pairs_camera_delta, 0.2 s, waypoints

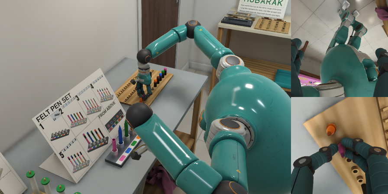R -6 -3 1522, 1 83 56, -66 -42 62, 5, tips 0 -10 145, 12 11 146, -12 12 146. L 75 208 901, 39 67 63, -36 -51 78, 126, tips 0 75 145, 12 -74 147, -12 -74 147. Base. Camera 888, 0 -83 -56

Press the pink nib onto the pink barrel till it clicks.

R: position x=-1 y=+0 z=+0 rotation rx=+0.0 ry=-0.1 rz=-0.4 grip=-5 thumb thumb_x=+0 thumb_y=+10 thumb_z=-5 index index_x=+0 index_y=-7 index_z=-3 middle middle_x=+0 middle_y=-10 middle_z=-3 | L: position x=+0 y=+0 z=+0 rotation rx=+0.3 ry=+0.3 rz=+0.6 | base forward=+0 left=+0 turn_left=+0.0
